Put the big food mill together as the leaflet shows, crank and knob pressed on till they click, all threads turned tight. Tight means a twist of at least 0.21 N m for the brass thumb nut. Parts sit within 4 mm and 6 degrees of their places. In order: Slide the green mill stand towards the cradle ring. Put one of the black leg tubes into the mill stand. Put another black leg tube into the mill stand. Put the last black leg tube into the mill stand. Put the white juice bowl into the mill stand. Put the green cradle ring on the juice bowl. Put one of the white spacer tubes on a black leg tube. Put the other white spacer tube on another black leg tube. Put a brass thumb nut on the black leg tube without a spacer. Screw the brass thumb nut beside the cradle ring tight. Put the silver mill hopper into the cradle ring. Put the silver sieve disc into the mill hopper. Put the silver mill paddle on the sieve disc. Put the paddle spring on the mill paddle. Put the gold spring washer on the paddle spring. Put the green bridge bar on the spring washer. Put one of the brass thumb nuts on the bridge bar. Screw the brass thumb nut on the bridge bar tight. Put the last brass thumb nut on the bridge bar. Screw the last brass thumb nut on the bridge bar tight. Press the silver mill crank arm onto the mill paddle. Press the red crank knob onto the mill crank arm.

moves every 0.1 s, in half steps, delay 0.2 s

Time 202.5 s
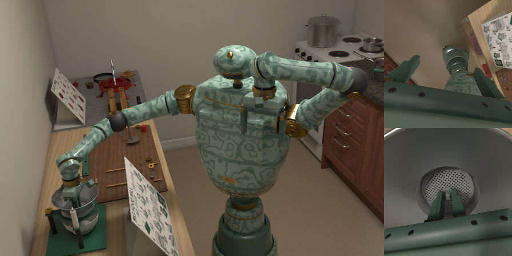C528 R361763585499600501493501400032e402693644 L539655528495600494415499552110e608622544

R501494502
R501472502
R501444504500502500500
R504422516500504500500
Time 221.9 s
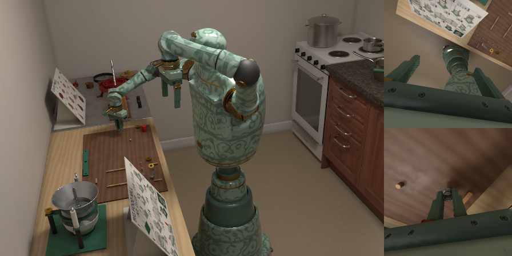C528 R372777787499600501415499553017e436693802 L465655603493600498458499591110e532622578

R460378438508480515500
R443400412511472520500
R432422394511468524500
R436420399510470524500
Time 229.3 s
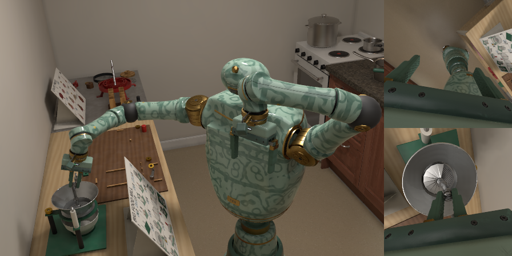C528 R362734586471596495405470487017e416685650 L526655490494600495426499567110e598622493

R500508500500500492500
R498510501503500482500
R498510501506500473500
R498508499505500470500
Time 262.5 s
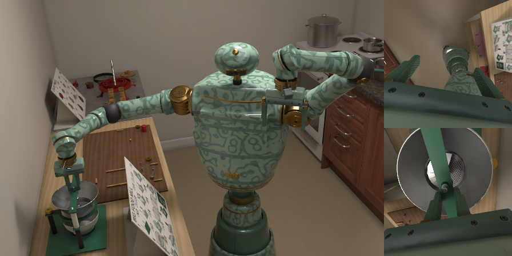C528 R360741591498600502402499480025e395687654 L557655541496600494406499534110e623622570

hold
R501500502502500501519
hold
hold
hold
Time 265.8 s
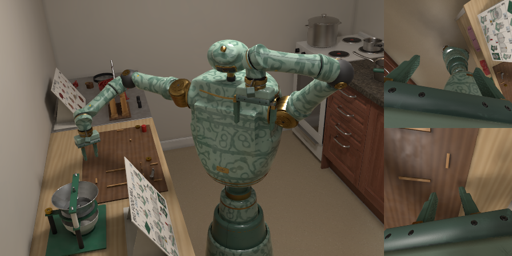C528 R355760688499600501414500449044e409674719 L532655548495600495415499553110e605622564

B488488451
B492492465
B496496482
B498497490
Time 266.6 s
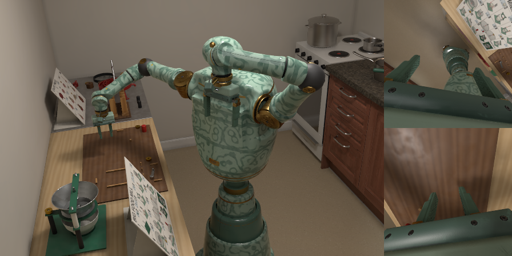C528 R365760735499600501405500469044e425674756 L507655560494600496429498570110e580622560

B490478432
B490478430
B490480433
B491482442
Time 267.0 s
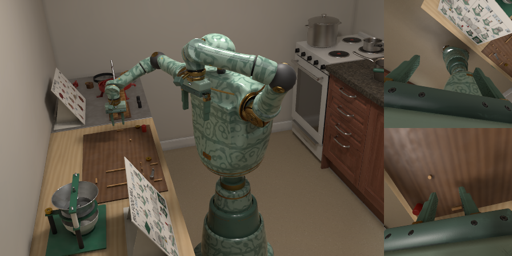C528 R375761769500600501401500484044e439674781 L488655573494600497441499581110e559622561

B493485454
B496490469
B498496485
hold
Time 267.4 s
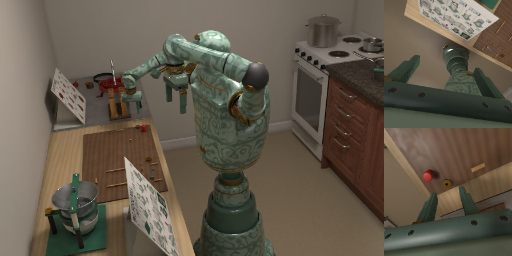C528 R394761805500600501400500503044e458674803 L469655592493600498457499590110e538622566

hold
hold
hold
R499512502
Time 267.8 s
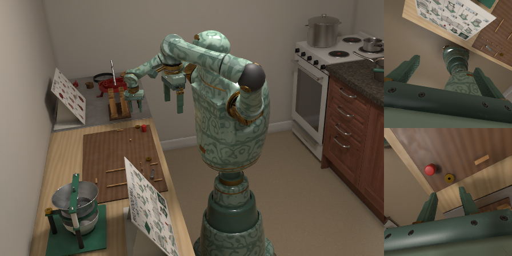C528 R396760806500600501400500504044e462674806 L468655592493600498458499591110e535622567

R500526500
R498546499
R498564499
R498572501
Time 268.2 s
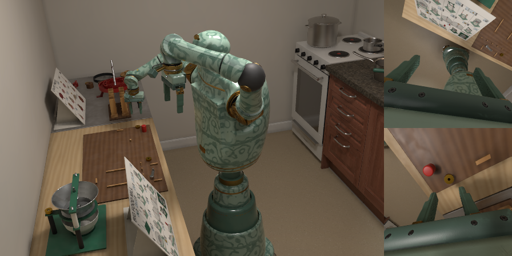C528 R396764807500600501400500504044e460675805 L468655592493600498458499591110e535622567

R498572501
R498566501
R498556499
R500540500
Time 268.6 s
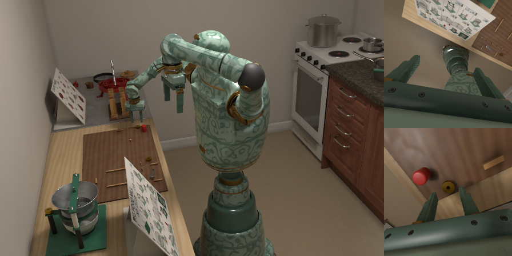C528 R395779807500600501400500504044e454680802 L468655593493600498458499591110e535622567

R500524500500500500460
R500510500500500500460
R502502501500498500460
R502500501500500500490
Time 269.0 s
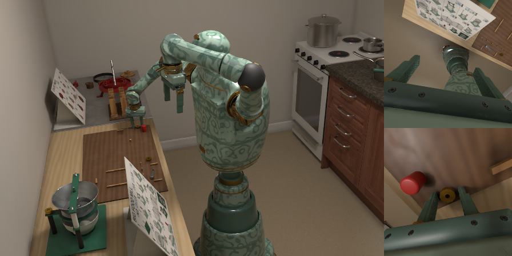C528 R395787807500600501400500504029e450685800 L468655593493600498458499591110e535622567

R502494501500500500490
R500466500500500500490
R498432499
R492402493500502500500
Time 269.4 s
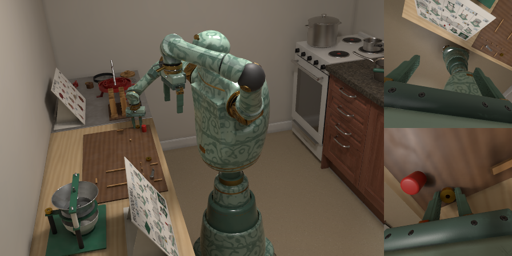C528 R395786807500600501400500504029e450685800 L468655593493600498458499591110e535622567

R479384485500504500500
R457378470500506500500
R436384456498510499500
R412408438498514499500
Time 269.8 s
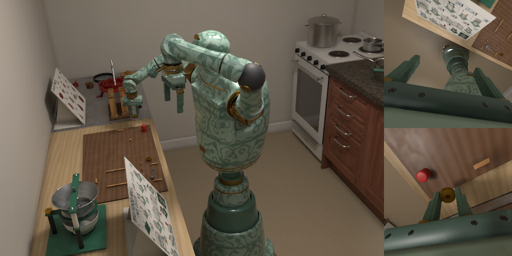C528 R392765805500600501400500506029e456678803 L468655593493600498458499591110e535622567

R396428429500516500500
R403428433500514500500
R421416443500512500500e430504448
R447414461500508500500e448488457
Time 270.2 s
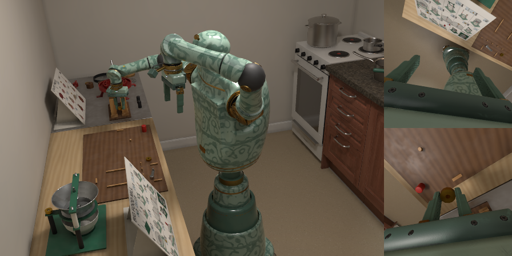C528 R373747792500600501401500516029e447681798 L468655593493600498458499591110e535622567

R470424476502504501500e467484471
R486456490e481486486
Re495496494
hold
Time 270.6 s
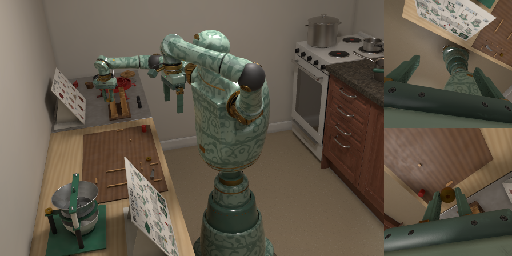C528 R363730785500600501402500521029e435680790 L468655592493600498458499591110e535622567

R502500501
hold
B500501500
B502507504
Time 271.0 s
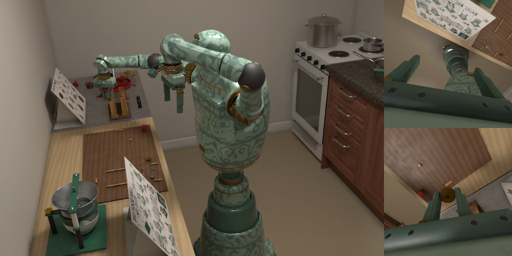C528 R363730785500600501402500521029e435679789 L468655593493600498458499591110e535622567

B506519512
B511533521
B514546527
B516554532
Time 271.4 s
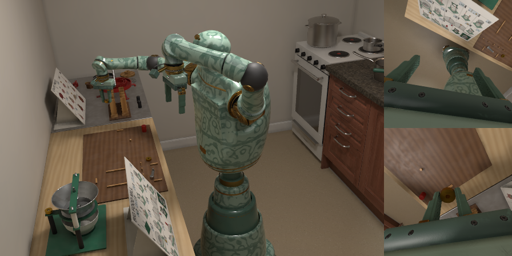C528 R361730777500600500402500519029e434679784 L471654588493600497456500590110e537622563

B517558535
B517558535
B516554532
B514547528
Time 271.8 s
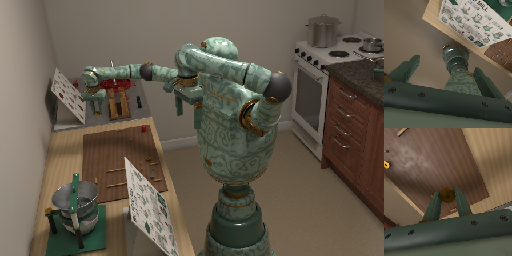C528 R356730736500600501400500509029e428679753 L484655557493600497447499585110e551622543

B511536522
B507523514
B504510506
B504507505
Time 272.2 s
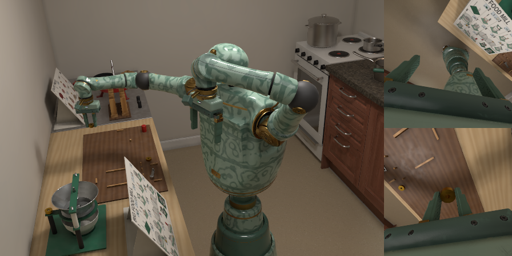C528 R356729703500600502400500502029e426679724 L496655535493600497441498581110e566622525

B509515510
B515527518
B520537524
B523544529
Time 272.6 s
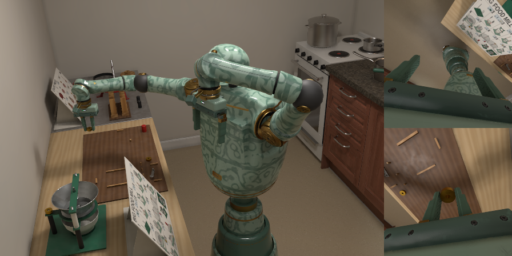C528 R354731696500600500400500499029e425679716 L499654531494600496439500579110e569622520

B525548531
B526549532
B526547531
B524544529
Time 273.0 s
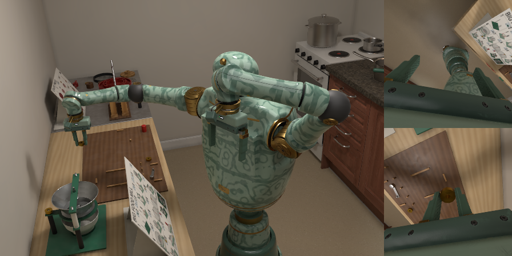C528 R353730657500600501400500491029e421679687 L512655505494600496433499574110e581622503

B520537525
B515528519
B509518512
hold
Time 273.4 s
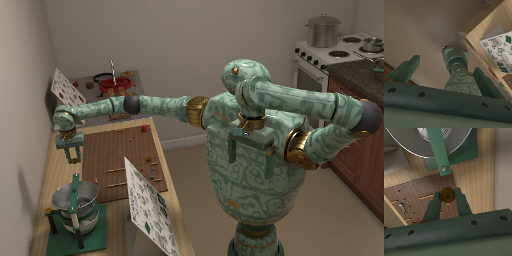C528 R355730622500600502402500482029e420679656 L525655483494600496427498568110e595622487

hold
R499500504498500499500
R499500502
hold
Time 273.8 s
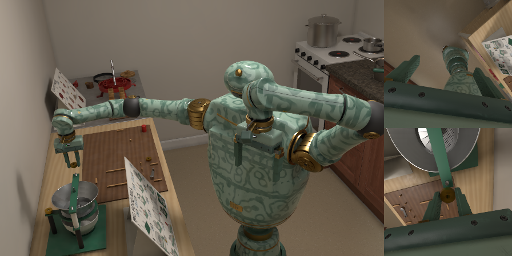C528 R356730617500600501402500481029e421679649 L528655481494600496426499567110e599622483

hold
hold
hold
hold
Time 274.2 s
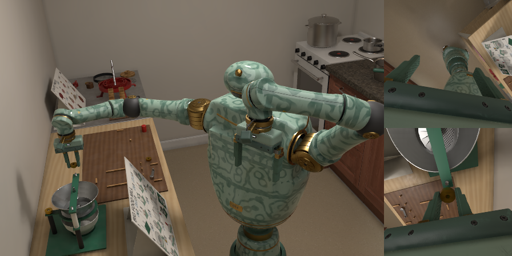C528 R356730617500600501402500481029e420679649 L528655480494600496426499567110e599622483

hold
R502502499
R502508499
R501510498
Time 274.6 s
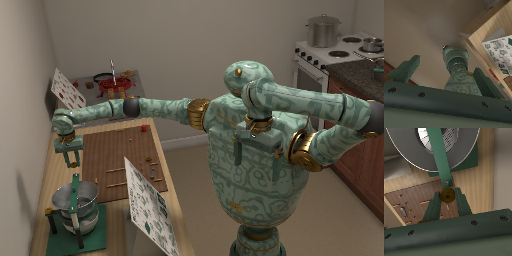C528 R356730617500600501402500481029e420679649 L528655481494600495426499567110e599622483

R501512498
R503510497
R502508499502500501500
R500504500
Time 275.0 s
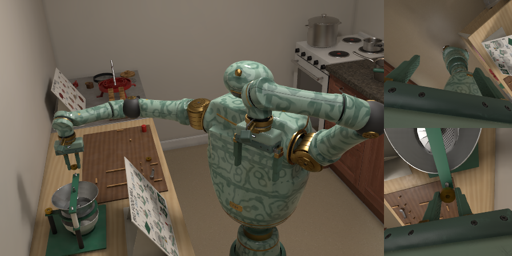C528 R356732616500600501402500481029e420680649 L528655481494600495426499567110e599622483

hold
hold
hold
R503502497
R504506495
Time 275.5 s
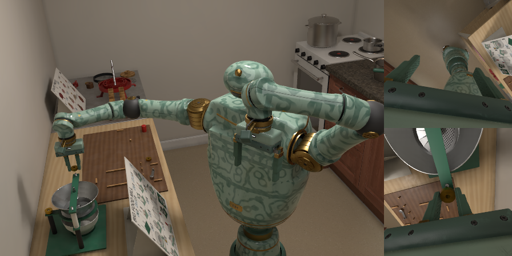C528 R356733616500600502402500481029e420680648 L528655481494600495426499567110e599622483

R502508492
R502506494
R503504497
R502504499
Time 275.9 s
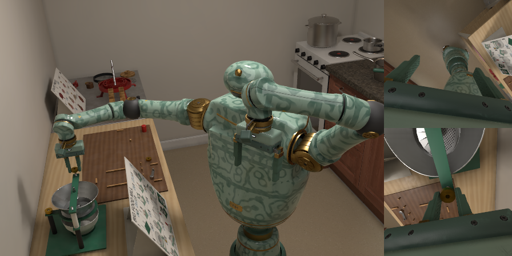C528 R356735615500600502402500481029e420681648 L528655481494600495426499567110e599622483

R500508500
R500510500
R502510501
R501508502500508500500
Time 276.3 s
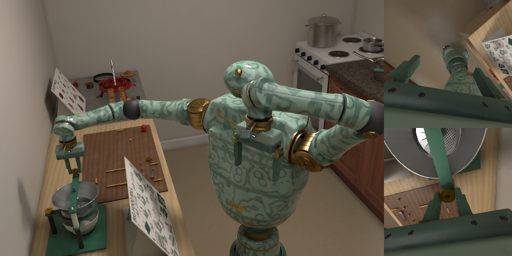C528 R356736614500600502402500481029e420681648 L528655481494600495426499567110e599622483

R499504502500548500500
R500500500499592502500
R500500500499614502500
R499500502500618500500
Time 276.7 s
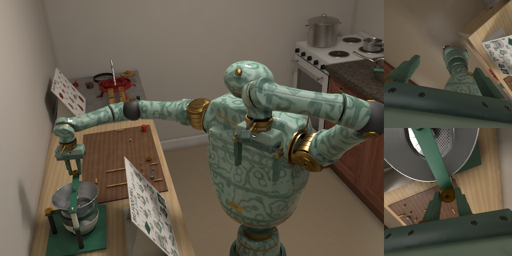C528 R356738614500600502400500495029e420682648 L528655481494600495426499567110e599622483

R499500502500620500500
R499500502501620502500
R499500502501620502500
R499500502500620500500
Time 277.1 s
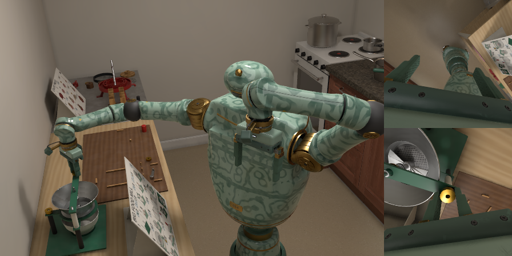C528 R357738614500600501439499579029e420683648 L528655481494600496426499567110e599622483

R498500501500620500500
R497500503502620501500
R497500503502620501500
R499500504502620501500
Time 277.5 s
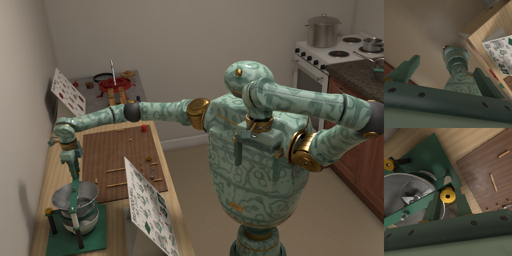C528 R357738614500600501521499598029e421684648 L528655481494600496426499567110e599622483

R499500504502620501500
R498500506502618501500
R498500506502618501500
R498500506502620501500
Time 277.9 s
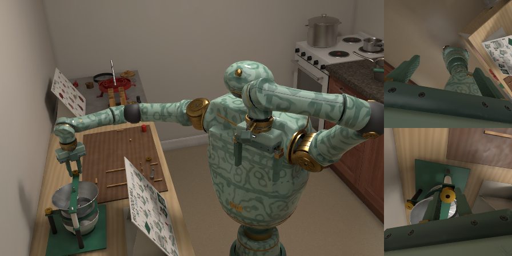C528 R357738614500600501589500546029e421686648 L528655480494600496426499567110e599622483

R500500506502620501500
R500500506500620500500
R500500506500620500500
R501500504500620500500
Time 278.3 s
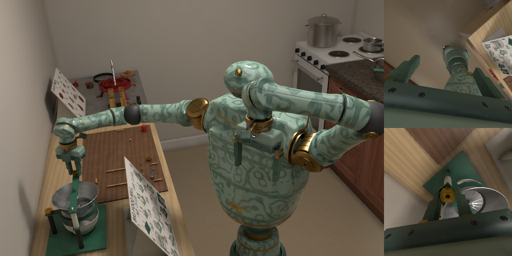C528 R356738614499600501593501462029e421687647 L528655480494600496426499567110e599622483

R501500504500620500500
R501500504500612500500
R503500505500570500500
R503500505500526500500
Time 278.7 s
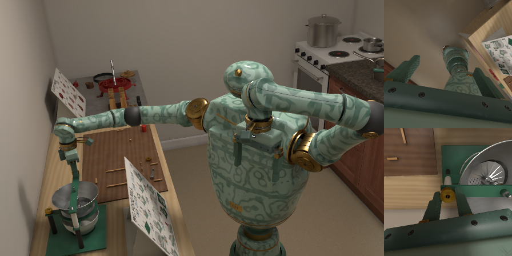C528 R356738614499600501531501405029e421689647 L528655481494600496426499567110e599622483

hold
hold
R503500503500454500510
R503498503501406498508
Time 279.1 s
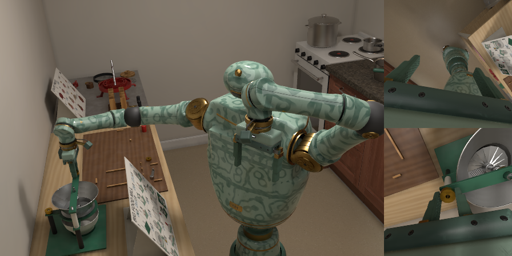C528 R356738614499600501510501401029e421690647 L527655480494600496426499567110e599622483

R503498503501382498500
R503498503500380500500
R503498503500380500500
R501498502500380500500
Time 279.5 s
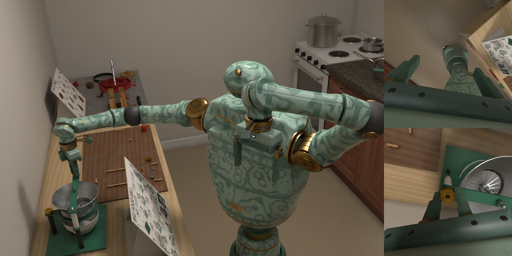C528 R356738614500600501568501426029e421688647 L527655480494600496426499567110e599622483

R500500500500382500500
R501500498500384500500
R501498498500384500500
R502498501500382500500
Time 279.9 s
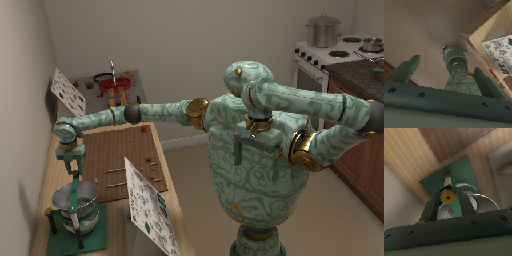C528 R357738614500600501600500503037e421687648 L528655481494600495426499567110e599622483

R501500502500382500500
R500500500500384500500
R500498500500384500500
R500498500500382500500
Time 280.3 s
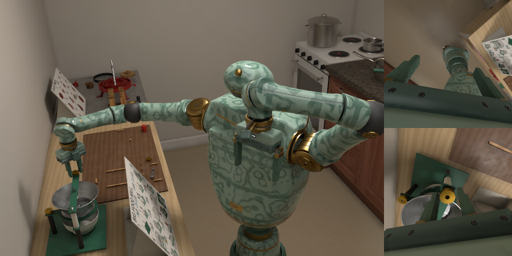C528 R357738614500600501563499578037e421685648 L528655481494600495426499567110e599622483

R502500501500384500500
R502500501500384500500
R500498500500382500500
R500498500500382500500
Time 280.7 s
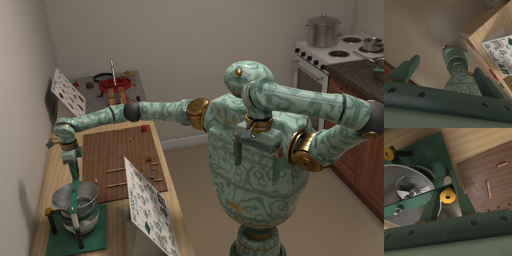C528 R357738614500600501483498598037e420684648 L528655481494600495426499567110e599622483

R500498500500384500500
R500498500500384500500
R502498501500384500500
R502500501501384498500
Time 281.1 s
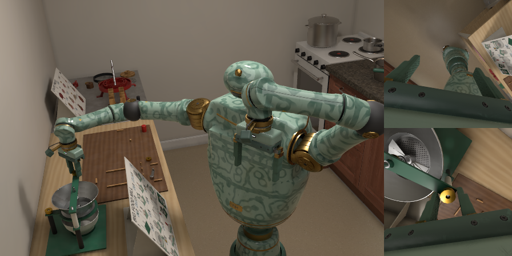C528 R356738614499600502420498560037e420683648 L528655481494600495426499567110e599622483

R500500500501382498500
R500500500500382500500
R500498500498384499500
R502498501498400499480
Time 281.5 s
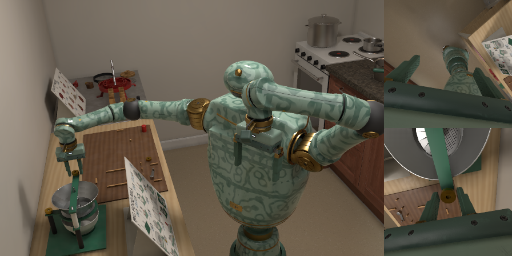C528 R356738614500600502405500468037e420682648 L528655481494600495426499567110e599622483

R502500501500478500500
R501500502502564501500
R502500501500608500500
R502500501500616500500
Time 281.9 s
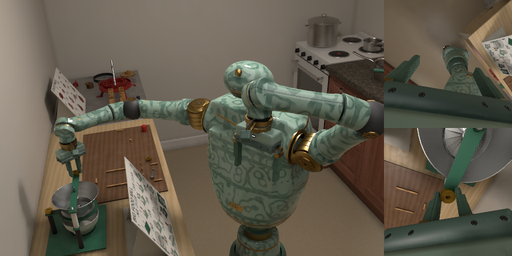C528 R356738614499600501425500434029e420681648 L528655481494600495426499567110e599622483

R502500501500618500500
R501500502500618500500
R501500502500616500500
R501500502500618500500
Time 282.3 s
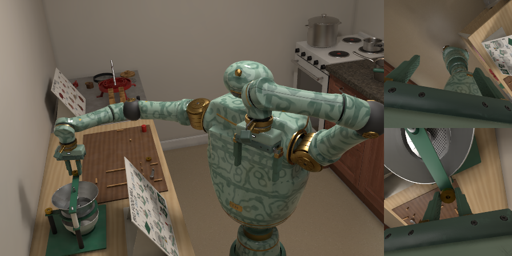C528 R356738614500600501401499513029e420682648 L528655481494600495426499567110e599622483

R501500502500618500500
R501500502500616500500
R501500502500616500500
R502500501502618501500
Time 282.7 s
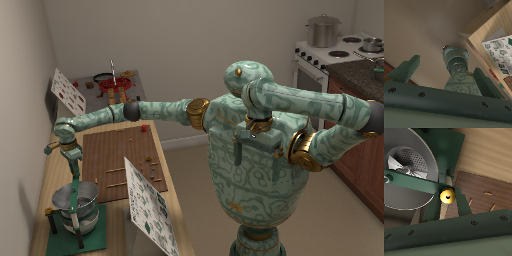C528 R356738614500600501445499583029e420683648 L528655481494600495426499567110e599622483

R502500501502618501500
R501500502500616500500
R501500502500616500500
R501500502502616501500
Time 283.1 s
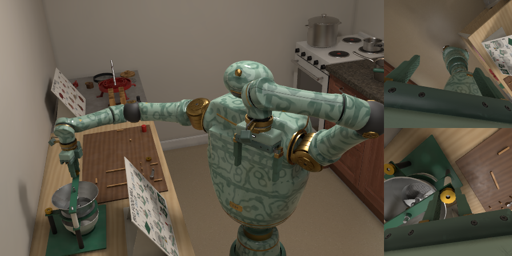C528 R356738614500600501527499596029e420685648 L528655481494600495426499567110e599622483

R502500501502616501500
R502500501500618500500
R502500501500618500500
R501500502500618500500
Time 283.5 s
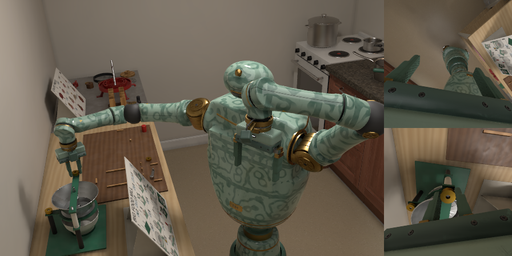C528 R356738614499600502590500544029e421686648 L528655481494600495426499567110e599622483

R501500502500616500500
R501500502500616500500
R499500502500616500500
R499500502500618500500
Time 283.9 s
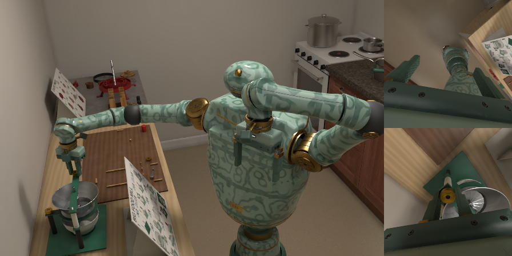C528 R357738614500600501592501461029e421687647 L528655481494600496426499567110e599622483

R499500502500618500500
R499500502500602500510
R499500502500522500508
R502498501500436500500
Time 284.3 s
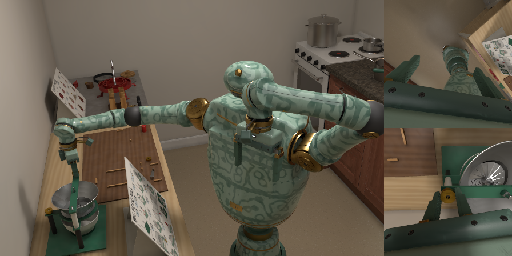C528 R357738614500600501531501405034e421689647 L528655481494600496426499567110e599622483

R502498501500392500500
R501498498500382500500
R500498500500382500500
R500498500500382500500
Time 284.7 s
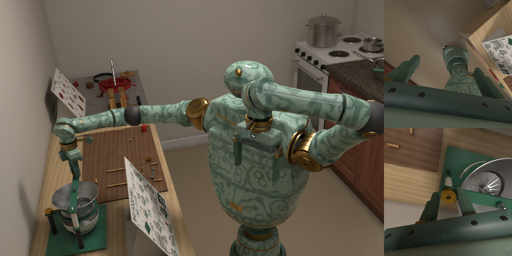C528 R357738615500600502568501427037e421689647 L528655481494600495426499567110e599622483

R500500500500382500500
R502500501500384500500
R502498501500384500500
R500498500500384500500
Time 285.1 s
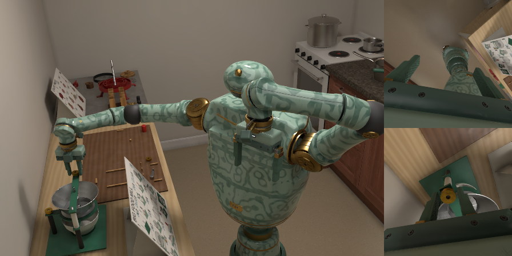C528 R356739614500600502600500504037e420687647 L528655481494600495426499567110e599622483

R500500500500384500500
R500500500500382500500
R502498501500382500500
R502498501500384500500
